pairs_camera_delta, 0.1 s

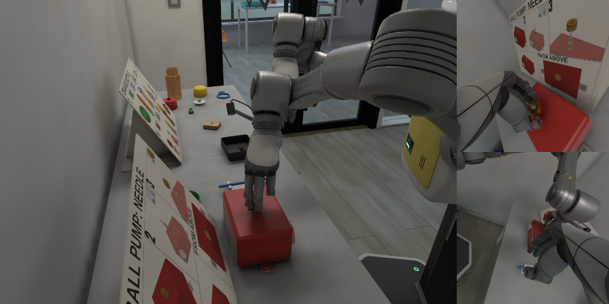R 162 -104 886, 3 87 49, -17 48 -86, 30, tips 15 27 134, 26 73 135, 7 74 136, -11 44 71. L 60 97 709, 2 87 49, 17 -48 86, 38, tips 14 -24 134, 25 -78 136, 7 -78 135, -11 -44 71. Base. Camera 546, -3 -88 -48

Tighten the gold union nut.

R: position x=+0 y=+0 z=+0 grip=+1 thumb thumb_x=+0 thumb_y=+0 thumb_z=+0 index index_x=+0 index_y=+0 index_z=+0 middle middle_x=+0 middle_y=+0 middle_z=+0 ring ring_x=+0 ring_y=+0 ring_z=+0 | L: position x=+0 y=+0 z=+0 rotation rx=+0.0 ry=+0.5 rz=+0.2 grip=-10 thumb thumb_x=+1 thumb_y=-6 thumb_z=+0 index index_x=+0 index_y=+7 index_z=+0 middle middle_x=+0 middle_y=+6 middle_z=+0 ring ring_x=+0 ring_y=+0 ring_z=+0 | base forward=+0 left=+0 turn_left=+0.0
